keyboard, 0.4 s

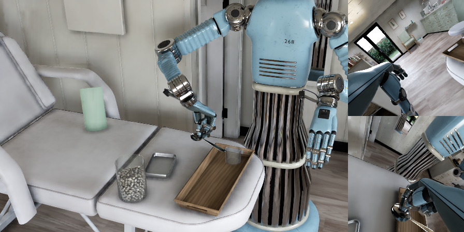R 71 885 1555, -22 93 -29, 80 34 50, 0, tips 16 78 126, 25 91 127, 7 91 127, -10 65 58, -22 63 51. L 428 818 1281, 0 100 0, 39 0 92, 108, tips 16 -23 126, 25 -155 127, 7 -155 127, -11 -156 122, -28 -156 103. Camera 1002, -2 46 89, 100 4 0

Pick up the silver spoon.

R> d18 f6 s74 k3 q2
